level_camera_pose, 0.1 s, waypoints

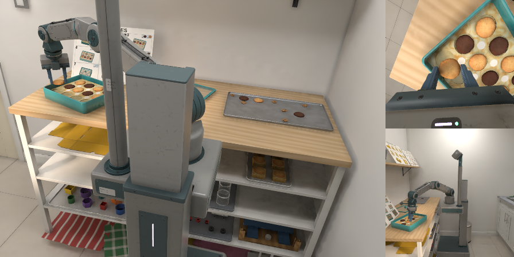R -577 540 1297, -6 99 16, 92 -1 40, 47. Base. Camera 630, 3 50 86, 100 -6 0
R356635574494599516592499540047 B500500500

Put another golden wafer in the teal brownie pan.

R352639575493598516591500540043
